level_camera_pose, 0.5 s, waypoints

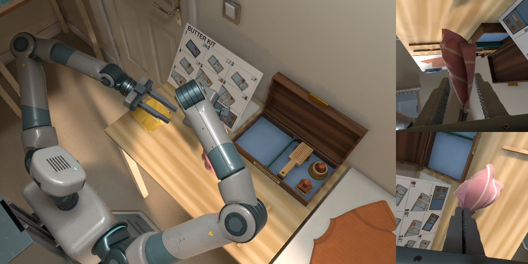R 23 944 613, 21 93 29, -50 36 -78, 2. L -124 1037 708, 83 38 -42, 45 0 89, 46. Base. Camera 1259, -2 85 52, 100 2 0
R506736403521593529450536422002 L469759427583538458545500589046 B500500500

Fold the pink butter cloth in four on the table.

R508725406541587529430550449000 L469759427583537458545500589047
